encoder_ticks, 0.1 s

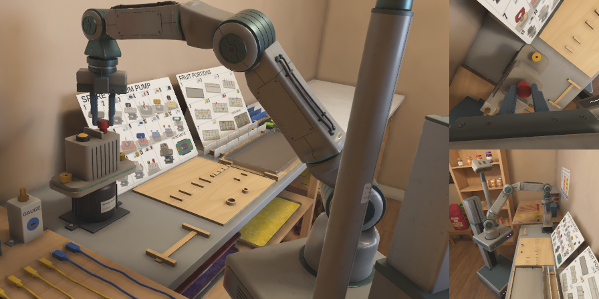R joints -58 36 -26 65 15 82 50, 493 413 250, 0 0 -100, -27 -96 -1, 26. Torso joints 448. Base. Camera -482 594 563, 82 -44 -35, -44 -89 9
1386,2460,1748,2785,2224,2980,2618,26,448,0,0,2048

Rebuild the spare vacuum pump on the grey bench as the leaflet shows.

1347,2473,1673,2787,2268,2987,2932,0,448,0,0,2048
